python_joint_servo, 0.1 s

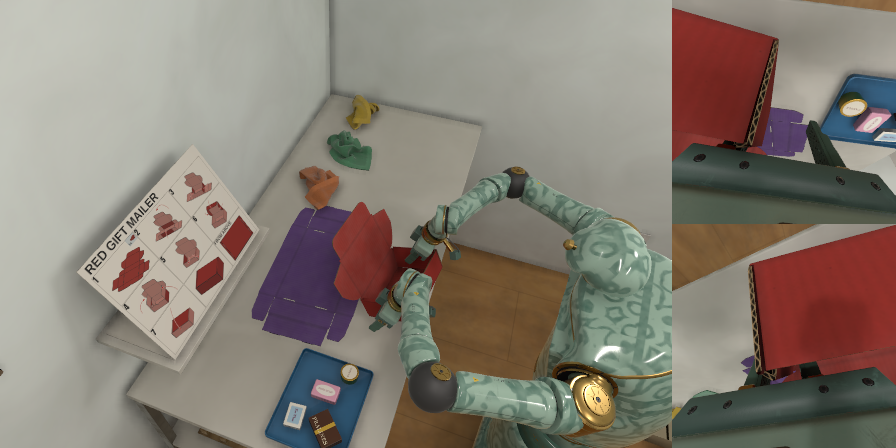R joints 98 30 -81 102 100 -107 105, 586 -109 124, 37 2 -93, -1 100 1, 30. L joints 123 31 -113 105 102 -78 98, 583 129 123, 38 -1 -93, 0 100 -1, 66. Torso joints 215. Base. Camera 347 818 1296, 32 -59 -74, -88 -47 0
right.servo_j([1.708, 0.529, -1.420, 1.784, 1.745, -1.873, 1.824])
right.gripper.move(0.030)
left.servo_j([2.141, 0.542, -1.977, 1.828, 1.787, -1.359, 1.717])
left.gripper.move(0.066)
torso.move(0.215)
base.move(0.000, 0.000, 0.000)

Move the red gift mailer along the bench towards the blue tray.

right.servo_j([1.644, 0.545, -1.440, 1.860, 1.524, -1.819, 1.863])
right.gripper.move(0.031)
left.servo_j([2.104, 0.558, -2.014, 1.907, 1.546, -1.321, 1.862])
